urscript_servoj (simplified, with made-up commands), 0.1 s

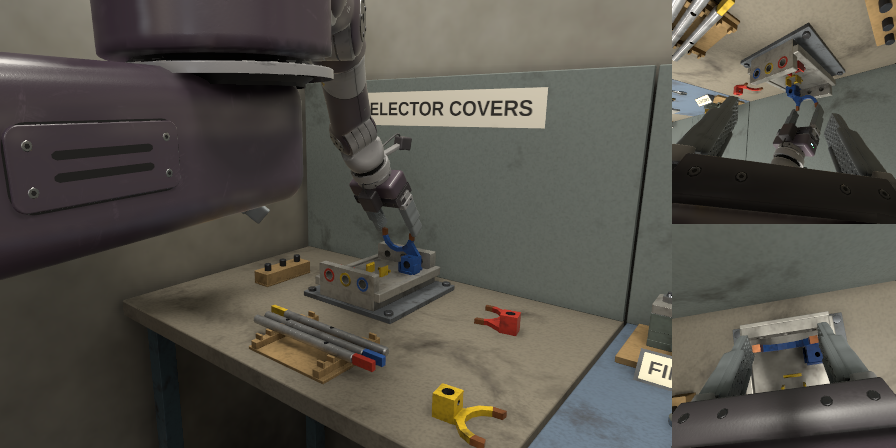R joints -19 94 -10 44 138 -28 65, 715 -42 123, 56 -14 -82, -22 -97 2, 70. L joints 11 37 43 88 -75 -45 6, 508 123 188, 46 -60 -65, 85 51 13, 94. Torso joints 847. Camera -175 -393 345, 86 47 -22, 48 -88 -1
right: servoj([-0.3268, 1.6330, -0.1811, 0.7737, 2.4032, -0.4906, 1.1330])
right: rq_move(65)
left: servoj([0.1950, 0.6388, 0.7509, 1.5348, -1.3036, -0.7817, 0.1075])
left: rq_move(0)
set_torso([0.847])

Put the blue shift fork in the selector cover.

right: servoj([-0.3277, 1.6498, -0.1815, 0.7546, 2.4035, -0.4934, 1.1316])
right: rq_move(90)
